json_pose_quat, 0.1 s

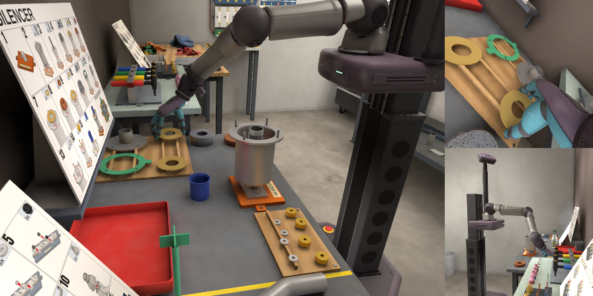R 632 -172 31, 0 0 -100, 95 31 0, 87, tips 15 -3 125, 21 99 126, 4 98 125, -13 95 121, -28 96 107. Base. Camera 601 894 469, -14 -90 -42, -99 14 2
{"arm": {"position": [0.632, -0.172, 0.031], "rotation": [0.001, 0.588, 0.809, -0.001], "gripper": 0.087, "thumb": [0.015, -0.003, 0.125], "index": [0.021, 0.099, 0.126], "middle": [0.004, 0.098, 0.125], "ring": [-0.013, 0.095, 0.121], "little": [-0.028, 0.096, 0.107]}, "base": [0.000, 0.000, 0.000]}

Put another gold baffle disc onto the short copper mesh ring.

{"arm": {"position": [0.614, -0.144, 0.075], "rotation": [0.001, 0.598, 0.801, -0.001], "gripper": 0.071, "thumb": [0.015, 0.010, 0.126], "index": [0.021, 0.094, 0.127], "middle": [0.004, 0.095, 0.126], "little": [-0.028, 0.097, 0.106]}}
